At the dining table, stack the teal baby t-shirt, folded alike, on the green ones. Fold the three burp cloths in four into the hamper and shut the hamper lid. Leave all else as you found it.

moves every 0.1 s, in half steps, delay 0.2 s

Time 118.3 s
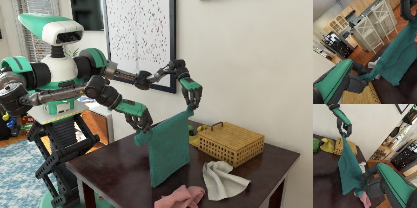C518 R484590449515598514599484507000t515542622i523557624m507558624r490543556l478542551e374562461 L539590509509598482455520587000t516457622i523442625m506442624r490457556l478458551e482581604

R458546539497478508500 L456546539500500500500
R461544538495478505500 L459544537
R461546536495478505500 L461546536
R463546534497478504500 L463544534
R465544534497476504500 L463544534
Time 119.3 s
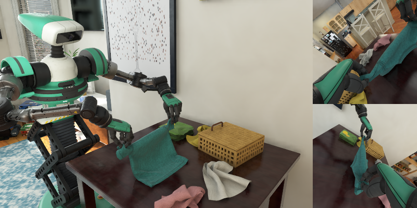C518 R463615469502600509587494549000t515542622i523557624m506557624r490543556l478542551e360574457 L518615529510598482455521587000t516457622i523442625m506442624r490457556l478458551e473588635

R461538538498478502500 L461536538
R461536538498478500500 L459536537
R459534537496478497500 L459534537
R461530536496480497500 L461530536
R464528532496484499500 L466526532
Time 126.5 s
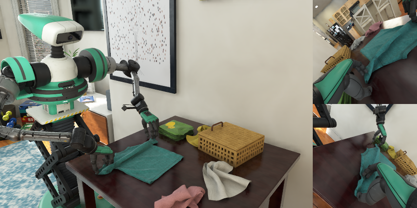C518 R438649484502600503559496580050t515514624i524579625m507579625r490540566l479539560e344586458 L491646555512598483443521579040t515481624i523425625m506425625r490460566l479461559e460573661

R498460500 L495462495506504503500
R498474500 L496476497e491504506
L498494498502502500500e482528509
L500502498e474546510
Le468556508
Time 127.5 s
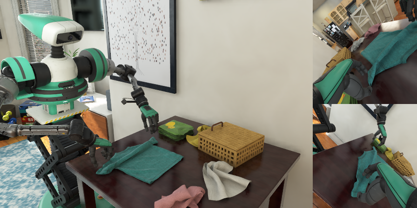C518 R438640484502600503559496580050t515514624i524579625m507579625r490540566l479539560e343583457 L490638554509599487445516582040t515481624i523425625m506425625r490460566l479461559e452583663

R500486502t500491500i500509500m500509500 L497484495502506500500t500509500i500491500m500491500e494518491
R497474504t500486500i500514500m500514500 L496470491506512503500t500514500i500486500m500486500e527484495
R499474506500502500500t501486500i500513500m500514500 L501466484506520503500t500517500i500484500m500484500
R502480511 L507470475504526503500t500517500i500485500m500484500
R505484515500504502500i500504500 L512472466504528501500t500511500i500490500
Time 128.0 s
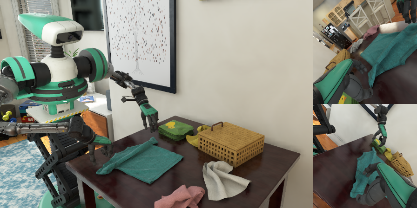C518 R438638484502600503559496580062t514509624i524586625m507585625r490540566l479539560e342582456 L489635554508599487447515584052t515487624i523419626m506419626r490460566l479461559e447592661

R507486518 L520476459504528501500
R508486522500502500500 L525476454504528501500e553490453
R512488526498502500500 L527478450504528501500e539526440
R513492529498504500500 L526482446502528502500
R513494529500504500500 L526486444502530502500
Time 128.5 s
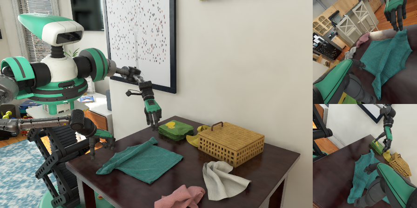C518 R439631488501600503562497579085t515497624i524597625m507597625r490540566l479539560e343581456 L493626544504600491472509595090t515506624i523401626m506401626r490460566l479461559e463583653

R511496528500504500500 L524488443504530501500
R513498529e516492499 L520490445504528499500
R513500529500502500500 L513496448502526498500
R513500527500502500500 L509502451502526500500
R515502529500502500500 L505504452502524500500
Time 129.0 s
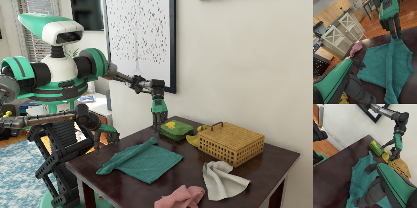C518 R443629496501600502564498577085t515497624i524597625m507597625r490540566l479539560e347580456 L500622529500600495499505600090t515506624i523401626m506401626r490460566l479461559e471593632

R517502529500502500500 L503506452500522498500
R517502529500502500500 L499510449500522498500
R519502530500502500500 L497512447500522500500
R521502532500502500500 L493516446502522500500
R520502534 L491520448502522498500
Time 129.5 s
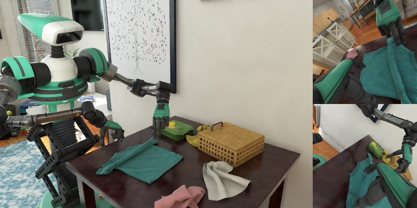C518 R446629503501600501565498576085t515497624i524597625m507597625r490540566l479539560e353581457 L501623517500600496520504598090t515506624i523401626m506401626r490460566l479461559e475596614

R519502532500502500500 L491520450500522498500
R517500528 L492518456500520498500
R516500523500502498500 L492516464500514498500
R511502516 L494514475500510500500
R504502509 L496510487
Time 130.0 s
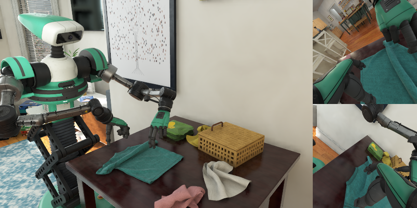C518 R452629513501600502567499574085t515497624i524597625m507597625r490540566l479539560e361582460 L499628502499600498542502591090t515506624i523401626m506401626r490460566l479461559e475595596

R502502502
hold
hold
hold
hold
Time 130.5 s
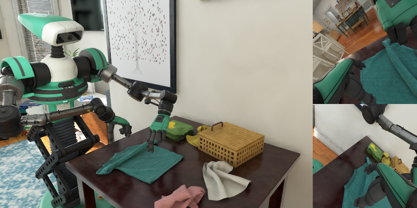C518 R454629515501600502567498574085t515497624i524597625m507597625r490540566l479539560e362583460 L498629498499600498546502589090t515506624i523401626m506401626r490460566l479461559e474595592

hold
L500500502
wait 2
R500502502
R503506505 L497506495
R506512509 L493512493500502498500
R510518514 L492518490500504498500
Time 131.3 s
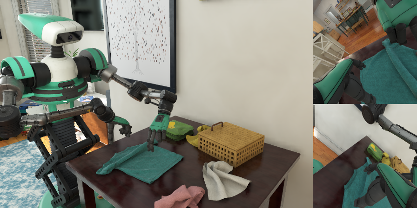C518 R454629515501600502567498574085t515497624i524597625m507597625r490540566l479539560e362583460 L498629498499600498546502589090t515506624i523401626m506401626r490460566l479461559e474595592

R511522518 L490522488500506500500
R511526518e517500507 L488526486500506500500
R511530518 L488528488500506500500
R510530514 L490530490500508500500
R508532512 L491532492500506500500
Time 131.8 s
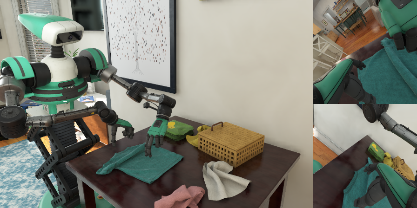C518 R457634519501600502567498574085t515497624i524597625m507597625r490540566l479539560e366584463 L496635495499600499549501587090t515506624i523401626m506401626r490460566l479461559e473596589

R507532507 L493532493500504500500
R504534503 L495534495
R502532502 L498532498
R502530502 L498530500498502498500
R500524502 L498524500
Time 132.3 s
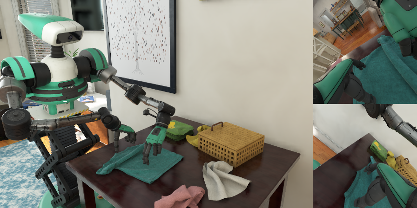C518 R459643521501600502567498574085t515497624i524597625m507597625r490540566l479539560e368588465 L494643493499600499553501585090t515506624i523401626m506401626r490460566l479461559e471597586

R500518500 L500518500500500500500
R500512500 L500510500
hold
hold
L500502500
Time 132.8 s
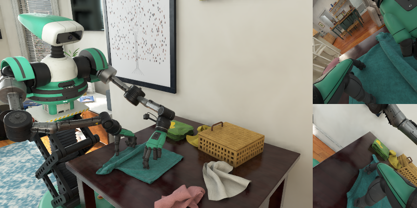C518 R459648522501600502567498574085t515497624i524597625m507597625r490540566l479539560e368590467 L494647493500600499553501584090t515506624i523401626m506401626r490460566l479461559e469599585

hold
L500504500
R500504500 L500504500
R500506500 L500506500
R500506500 L500506500
R500506500 L500506500
R500506500 L500506500
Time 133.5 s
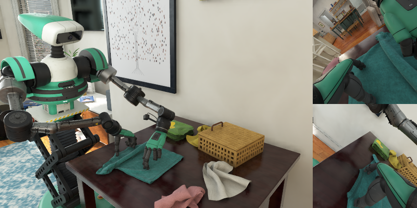C518 R459648522501600502567498574085t515497624i524597625m507597625r490540566l479539560e368590467 L494648493500600499553501585090t515506624i523401626m506401626r490460566l479461559e469599585

R497506504 L502506498
R493506507 L505506495
R491506506 L507506493
R493508507 L507504493
R493508507 L507504493
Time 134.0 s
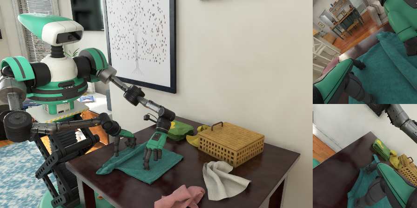C518 R458649523502600502567498574085t515497624i524597625m507597625r490540566l479539560e368591467 L494648493500600499553501585091t516507624i523401626m506401625r490460566l479461559e469598584

R490506508 L507506493
R490506508 L507506493t498498501
R490506508 L509506494
R491508506i500499500 L509506494
R493508507 L507506495
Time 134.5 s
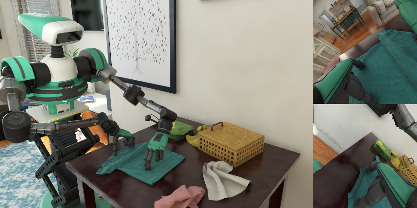C518 R456649524502600501567498574086t514496624i524597625m507597625r490540566l479539560e367591467 L496648491500600499553501585091t516507625i523401626m506401625r490460566l479461559e469597581

R492506509 L507506495t499492502i500503501m500504500r500500498l500499499
R490506508m500500501 L507506493t500486502i500506501m500507500r500500497l501500498
Rt502501501 Lt500482502i500508501m500508500r500500497l501500497
L502506498m500506500r500500497l501500497
Rt503501501 Lt500492500r500500497
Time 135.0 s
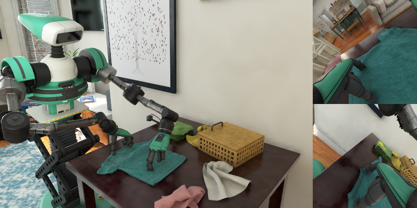C518 R454649526502600501567498574085t514496624i524596625m506597625r490540566l479539560e366592466 L498648489500600499553501585080t516501626i523405627m506406625r490460564l479461558e469595578

Lt500499499i500500499m500501500r500500497l500500498
Rt501503500i500498500m500499499 Lt500502499i500499499m500499500r500500497l500500498
Rt501508501i500496501m500496500r500501498l500500498 Lt500503499l500499498
Rt501513501i499493501m500494500r500500497 Li500501500m500500499r500499499
Rt501512501r500500497l501500497 Li500501500r500498500l500499500
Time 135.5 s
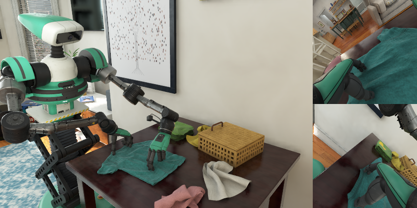C518 R454649526502600501567498574084t514497625i524595625m506596625r490540566l479539560e366592466 L498648489500600499553501585071t515494626i523408626m506409625r490460560l479461554e469595578

Rt501507501i500497500r500500497 Ll500500501
R500508502500500500500t501504500i500499500r500500497l501501497 Lm500500501r500500502l500500502
Rt501502500r500500497 Lt500502500l500500502
Rt501501500r500501498l500501498 Lr500501502l500500502
R500508500t501500500 Lr500500502
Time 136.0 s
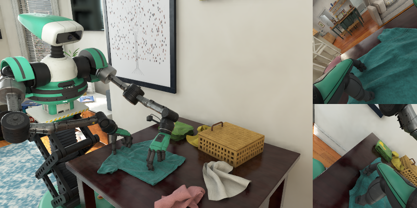C518 R453649526501600501567498574072t514504625i523590626m506591626r490540561l479539556e366591466 L498648489500600499553501585071t515495625i523409626m506409625r490459560l479460554e469595578

Ri500501500m500501500 Ll500501502
Rt501499500r500501501l500500501 Li500499500m500499500r500500502
R500502500r500500502l500500502 L502500500t500502500
R500492500t501499500i501501499m500501500r500500503 L502486500
R500478500t501498499l500499502 L504470503l501500501
R500466500m500501500r500500502 L505456505t500505499i500495499m500495499r499500502l501500502
R502466502500504500500t500495500i500506500m500505500r500499503l501499503 L509452508500498500500t500507499i500492499m500492499
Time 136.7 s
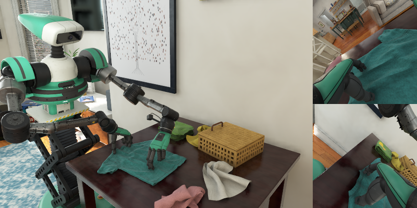C518 R454648527501600501567498574074t515502625i523590626m506592626r490541562l479540556e366591466 L498647489500600499553501585074t515498625i524408626m506409626r491459564l478461558e469595578

R502474502500510500500t500496500 L511452508500496500500m500493500r500500502l500500501
R504482503500516500500r500500502l500500502 L518454515500494500500i500497500
R508486501500520500500l500500501 L526456523500492500500
R511488504500522502500t500505500i500495500m500494500 L533458530500490502500t500494500i500507500m500507500
R513490506500524502500t500510500i500489500m500488500 L538460535500490502500t500488500i500513500m500512500
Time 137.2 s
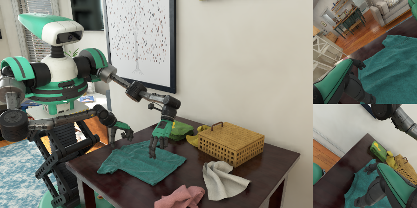C518 R454640527501600501574498568084t515497625i524596626m506597626r490540565l479539559e366589465 L502633492500600498550501586090t515505624i524400625m506400625r490459566l479461559e472592582

R513492504500524500500t500511500i500489500m500488500 L544462540502490500500t500488500i500512500m500512500
R515494505500522500500t500511500i500489500m500488500 L547464545502490500500t500488500i500512500m500512500
R517494507500522500500t500511500i500489500m500489500 L548466547500490500500t500488500i500513500m500512500
R521494508500524500500t500509500i500495500m500495500 L548468547500490500500t500494500i500507500m500508500
R523496508498524500500t500502500i500495500m500496500e523496510 L548470547502490500500t500496500i500502500m500502500r500500499
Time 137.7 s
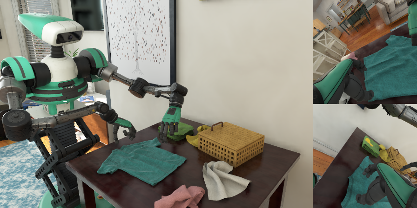C518 R458637528500600501587499550056t515511625i524582626m506581626r490540566l479539559e368589466 L513621503500600499542501591058t515490624i524417625m506417625r490459566l479461559e477589589

R523498508498524502500t500502500 L547476545502490500500t500501500i500502500m500502500r500501500
R523498506500524500500m500497499 L542482540500490500500t500497500i500503500m500504500
R523500506500524500500t500509499i499495499m500495499r500500498l500500498 L538486537500490500500t500499500i500501500m500501500
R523500508500524500500t500501500i500499500m500499500r499500500l500501500 L530488534502492500500t500492499i500503500m500503499r500499499l500500499
R525500509498526500500i500501500m500502500r500500501l500500501 L525492529t500498500i500501500m500501500r500499500l501500500
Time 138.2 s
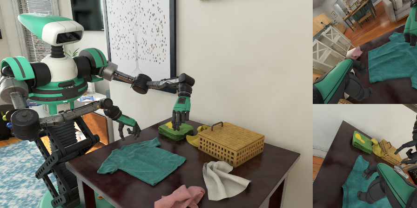C518 R464635530500600500595500531043t515517625i524575626m506575625r490540566l479539559e373590469 L525614514499600499534501594046t515485624i524424625m506424625r490460566l479461559e480584595

R527502509498528498500 L522496526t500496500i500502500m500503500l501500500
R530502512498528498500m500502500 L522496526t500501500i500499500m500500501l500500501
R534502512500528498500 L522496526
R538502515500528498500 L520498526t500501500i500499500m500499500
R540502515498530498500 L518498524
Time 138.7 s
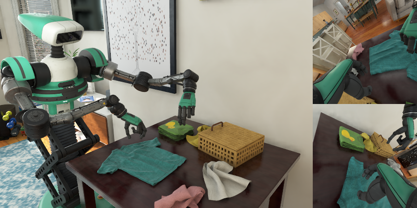C518 R472635532500600500600500504042t515518625i524575625m506575625r490540566l479539560e380592476 L532612523499600500530501595039t515480624i524426625m506426626r490459566l479461560e481582598

R540502515499530496500 L515498521
R540502515499528496500 L513498519
R540502515498528498500e541484542 L511500516
R540504515498528498500e544470538 L508500512
R538504515498530498500e544466540
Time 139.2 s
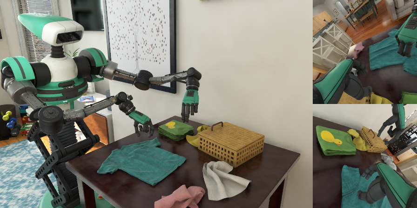C518 R483635536502600500597498476042t515518625i524575625m506575625r490540566l479539560e390593487 L537610529499600500530501595040t515481624i524425625m506425625r490459566l479461560e482580599

R536512515500528498500e539468542 L502502502
R532526514500526498500e532480546 L500502502
R527534511500522498500e522494547 Le503494509
R519532509500516500500
R513522506498510500500
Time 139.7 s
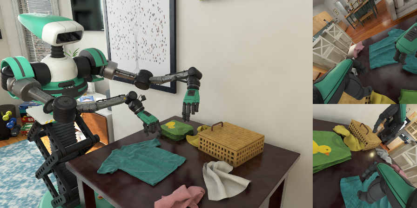C518 R493639540502600499588497452042t515518625i524575625m506575625r490540566l479539560e401586499 L538610530499600500530501595040t515481624i524425625m506425625r490459566l479461560e483579600

hold
R500504500
hold
hold
R497504504
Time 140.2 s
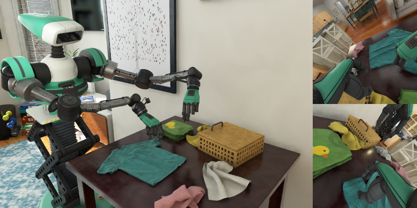C518 R495643541502600498584497447042t515518625i524575625m506575625r490540566l479539560e403587506 L538610530499600500530501595040t515481624i524425625m506425625r490459566l479461560e483579600

R493506505
R490510508
R488514508
R491518506
R495518503
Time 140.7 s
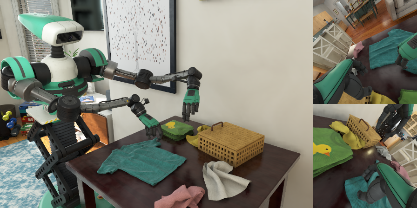C518 R494644543502600498585497447042t515518625i524575625m506575625r490540566l479539560e403588506 L538610530499600500530501595040t515481624i524425625m506425625r490459566l479461560e483579600

R498516502
R500514502
hold
hold
R500502500
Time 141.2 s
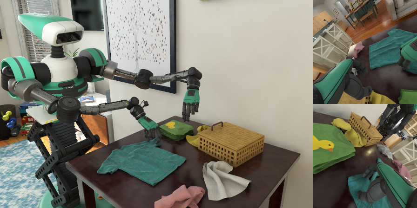C518 R493648543502600498584497447042t515518625i524575625m506575625r490540566l479539560e402590507 L538610530499600500530501595040t515481624i524425625m506425625r490459566l479461560e483579600

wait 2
R500504500
R500508500
R500510500
R500510500
R500510500
hold
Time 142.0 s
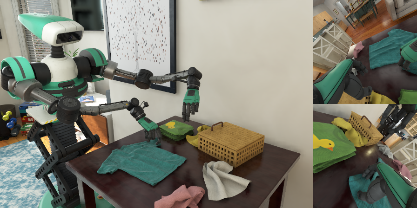C518 R493649543502600498585497447042t515518625i524575625m506575625r490540566l479539560e402590507 L538610530499600500530501595040t515481624i524425625m506425625r490459566l479461560e483579600

hold
Rt500502500i500498500m500498500
R500510498t501507499i500497499r500500499l500500499
Rt501513498i500494499m500495499r500500497l501500497
Rt502519496i499492498m500493498
R500508498i499493499m500493498r500500497l501501497
